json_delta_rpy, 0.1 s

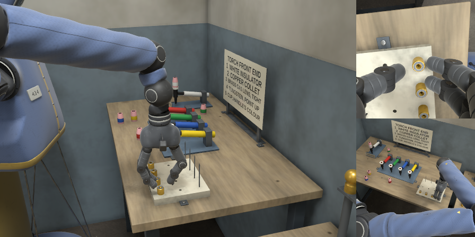R 632 -350 72, -1 0 -100, -99 -13 1, 28, tips 0 -26 177, 15 24 178, -15 25 178. Base. Camera 732 -1221 611, -5 93 -37, 100 4 -2

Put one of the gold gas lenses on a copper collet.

{"arm": {"position": {"x": -0.5, "y": 0.2, "z": -6.8}, "grip": 0.13, "thumb": {"thumb_x": 0.0, "thumb_y": 1.0, "thumb_z": 0.0}, "index": {"index_x": 0.0, "index_y": -1.0, "index_z": 0.0}, "middle": {"middle_x": 0.0, "middle_y": -1.0, "middle_z": 0.0}}}
